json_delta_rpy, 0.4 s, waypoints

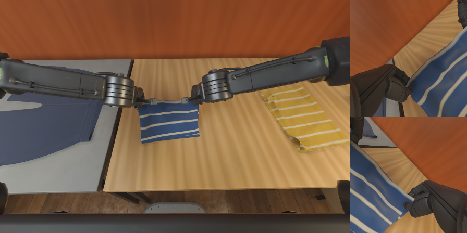R 488 -79 899, 0 0 -100, 99 13 0, 0, tips 15 42 101, 19 52 106, 4 50 105, -11 44 102, -23 46 92. L 473 127 900, -1 0 -100, -100 -5 1, 0, tips 13 -41 100, 18 -52 105, 3 -51 105, -11 -45 103, -24 -46 92. Base. Head 0 54. Camera 127 0 1328, 58 0 -82, 0 -100 0

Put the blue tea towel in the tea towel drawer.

{"right": {"position": {"x": -15.1, "y": -3.2, "z": 55.3}, "rotation": {"roll": 0.0, "pitch": 0.0, "yaw": -1.8}, "thumb": {"thumb_x": 4.1, "thumb_y": 29.1, "thumb_z": -21.2}, "index": {"index_x": -3.1, "index_y": -26.0, "index_z": -12.2}, "middle": {"middle_x": -0.1, "middle_y": -12.7, "middle_z": -6.2}, "ring": {"ring_x": 0.0, "ring_y": -0.1, "ring_z": 0.0}, "little": {"little_x": -0.1, "little_y": -0.1, "little_z": 0.0}}, "left": {"position": {"x": -12.4, "y": -3.7, "z": 55.4}, "rotation": {"roll": -0.1, "pitch": -0.2, "yaw": -1.8}, "thumb": {"thumb_x": 5.3, "thumb_y": -28.6, "thumb_z": -20.7}, "index": {"index_x": -1.7, "index_y": 24.5, "index_z": -11.5}, "middle": {"middle_x": 1.0, "middle_y": 11.0, "middle_z": -5.4}, "ring": {"ring_x": 0.0, "ring_y": 0.1, "ring_z": 0.0}}, "base": {"forward": 0.0, "left": -0.1, "turn_left": 0.0}, "head": {"pan": -0.1, "tilt": 0.0}}
